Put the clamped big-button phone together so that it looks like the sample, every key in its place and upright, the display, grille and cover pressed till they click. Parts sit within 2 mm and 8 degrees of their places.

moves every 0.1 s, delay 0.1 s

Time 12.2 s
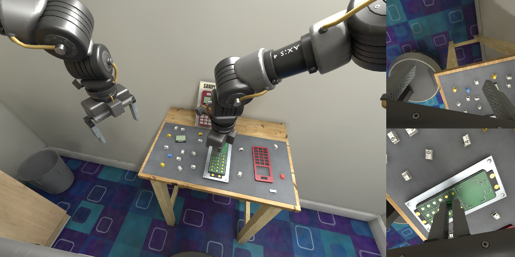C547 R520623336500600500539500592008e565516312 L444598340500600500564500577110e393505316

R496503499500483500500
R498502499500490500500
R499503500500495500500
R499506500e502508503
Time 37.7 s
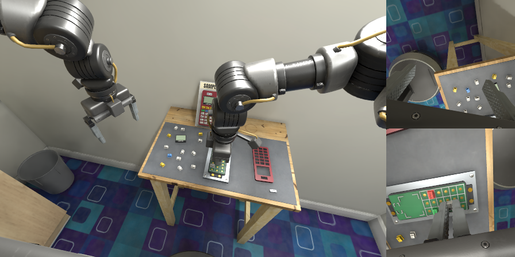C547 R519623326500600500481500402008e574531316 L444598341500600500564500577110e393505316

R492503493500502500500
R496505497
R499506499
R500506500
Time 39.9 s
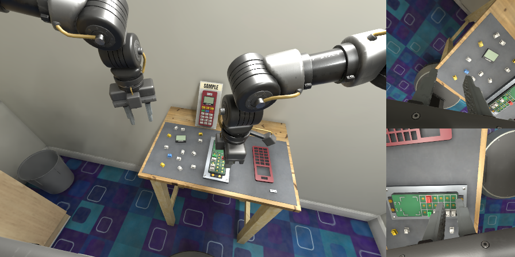C547 R530615322500600501504501400018e583525313 L463595348500600500598500518036e409501321

R571472492499462500500 L549530519500554500500e552519522
R572485491500461500500 L549538520500554500500e550530523
R572496491500461500500 L549540520501553499500e551531519
R572500492500461499500e557500460 L548542519501553499500e551534515
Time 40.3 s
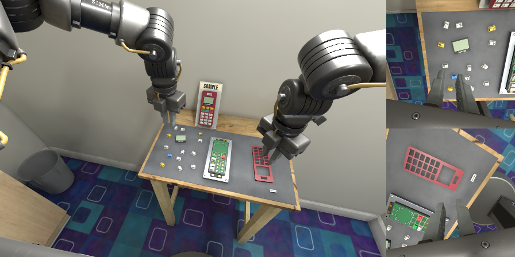C547 R557606318499600501553501415018e609516300 L483608355499600499584500446018e431508330

R569500492499462499500e547493458 L546539518501551499500e550534511
R562501492499466499500e538494460 L542536516500546499500e544536508
R550503494500472500500e531501467 L534530514500538499500e537531504
R539507495500478500500 L526526511501530500500e528527502
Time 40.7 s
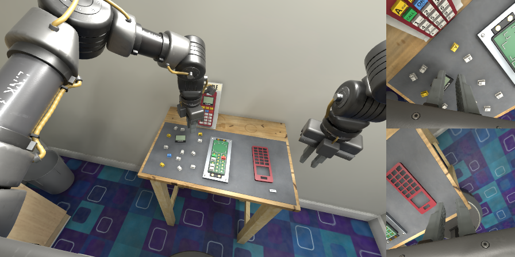C547 R586606315499600500589501455018e632515281 L502624363500600499526499404018e454524335

R528508497500484499500 L518518508501521500500e519520501
R519505498500489499500 L512512505501514500500e512513500
R510502499 L506505503501508499500e506506500
R503500499500498500500
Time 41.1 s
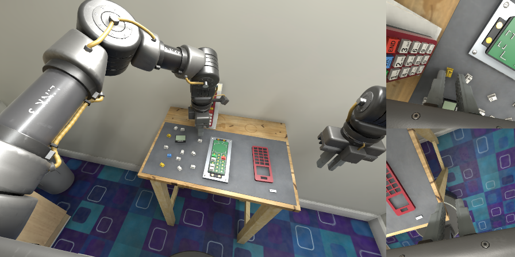C547 R595609314500600500596500470018e637517276 L508630365500600500504500400018e461531334

L500500500
hold
hold
R500500500
hold
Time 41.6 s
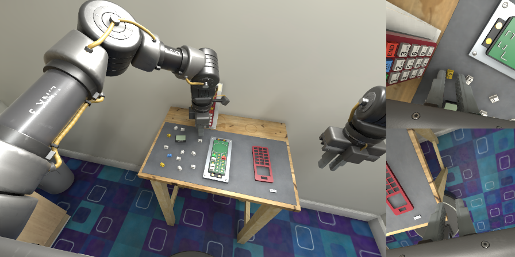C547 R595609314500600500596500471018e637517276 L508630365500600501503501400018e461531335

L500500500
L499503501500501500500
L499506501
L499506501
L500504500
L500502500
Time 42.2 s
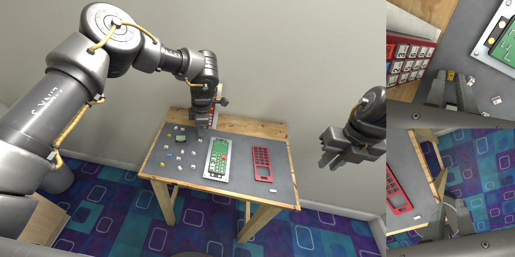C547 R595609314500600500596500471018e637517276 L508632366500600500502500400018e461532335

L500501500500501500490
hold
hold
hold
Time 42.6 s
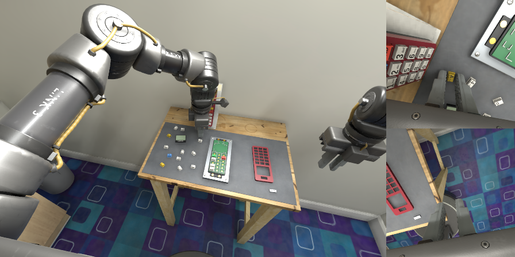C547 R595609314500600500596500471018e637517276 L508632366500600500501500400008e461532335

L500499500
L500496500
L500492499500498500500
L501486498500493500500
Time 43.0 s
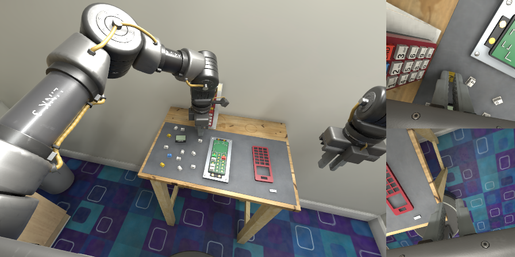C547 R595609314500600500596500471018e637517276 L508631366500600500502500400009e461531335

L502482495500486500500
L503481492500475500500
L505484489499465500500
L506491486499458500500
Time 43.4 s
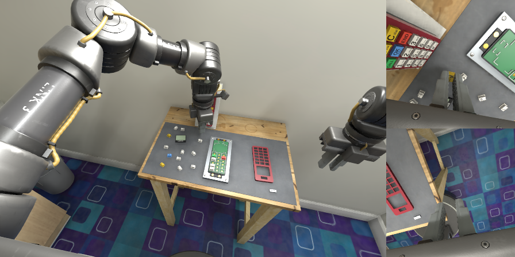C547 R595609314500600500596500471018e637517276 L509624363500600501527501404009e460529335

L507497484500454500500
L507500484500452501500
L507500484500451500500
L507500484500450500500e500505501
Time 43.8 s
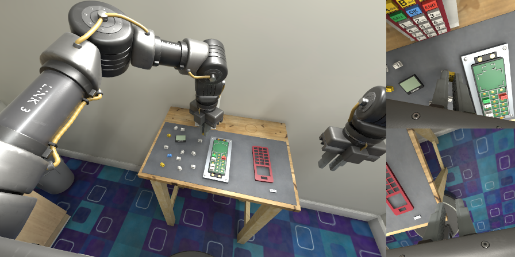C547 R595609314500600500596500471018e637517276 L512623356500600500584500446009e458532336

L506500484500450500500e502501500
L507500484499451500500e505496498
L507500484499451500500e504500499
L507500484500451500500e505497498
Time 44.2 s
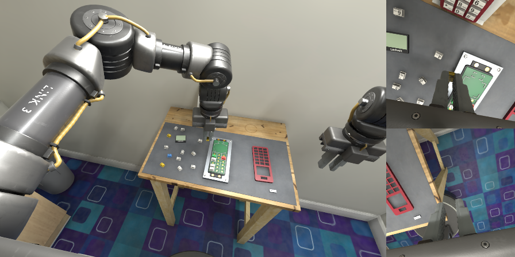C547 R595609314500600500596500471018e637517276 L514623351500600500600500503009e459532336

L507500484500451500500e504500499
L507500484500451500500e506497498
L507500484499451500500e507499498
L506500485499455500500e504500499
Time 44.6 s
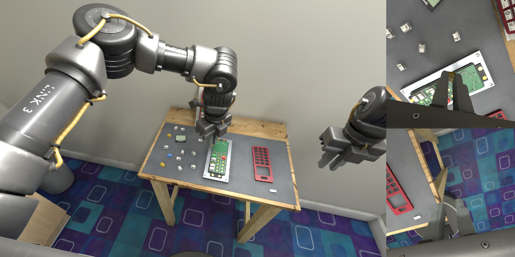C547 R595609314500600500596500471018e637517276 L517623345500600500576500565009e460532335

L505500487500460500500e505498498
L504502490500469500500e506498498
L503503493500476500500e505502499
L502503495500484500500e502507501
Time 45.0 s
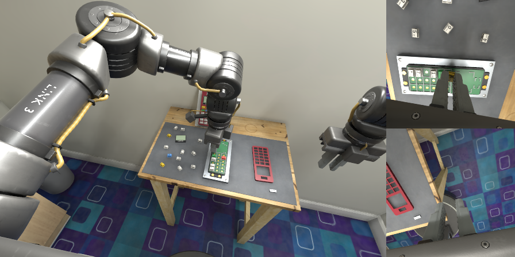C547 R595609314500600500596500471018e637517276 L519624340500600500531500595009e463531334

L501503497500490500500e500505501
L500504498
L500505499
L500505500500500500500
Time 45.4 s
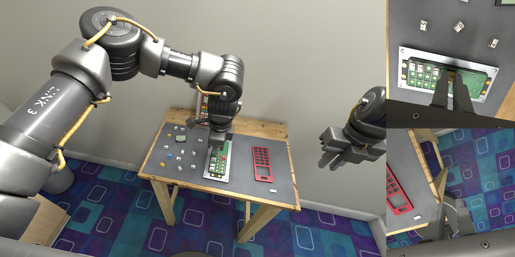C547 R595609314500600500596500471018e637517276 L520625339500600500523500597009e463533335

L500504500
hold
L500501500
hold
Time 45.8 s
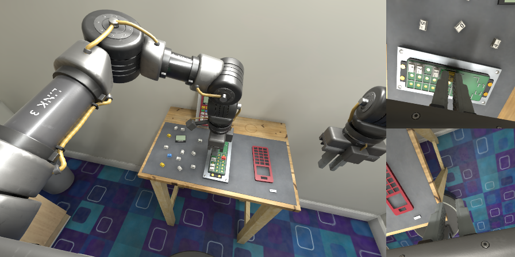C547 R595609314500600500596500471018e637517276 L520626339500600500522500597009e463534335

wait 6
L499500500
hold
hold
L500500500500500500509
hold
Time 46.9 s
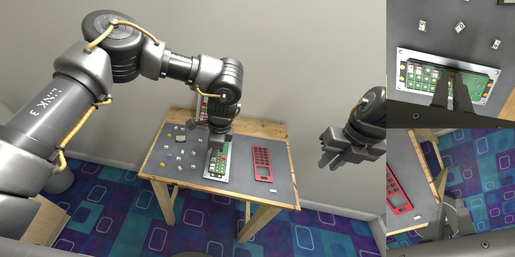C547 R595609314500600500596500471018e637517276 L520627339500600500522500597012e463534335

hold
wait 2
L500497500
L498493500
L491489505500502500500
